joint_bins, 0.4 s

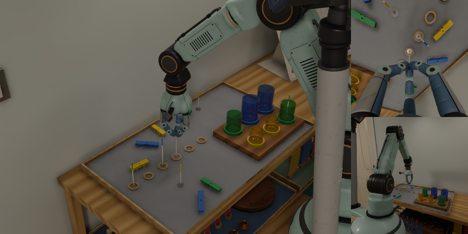R joints -13 20 105 -3 47 15, 446 106 118, 0 0 -100, 100 0 0, 0, tips 0 -9 146, 7 4 146, -5 3 147. Torso joints 246. Base. Camera -315 882 948, 57 -58 -58, -72 -70 -1

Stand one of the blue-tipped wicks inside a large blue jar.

133 107 118 130 159 120 0 128 128 128 128 128 128 127 129 129 128 128 128 128
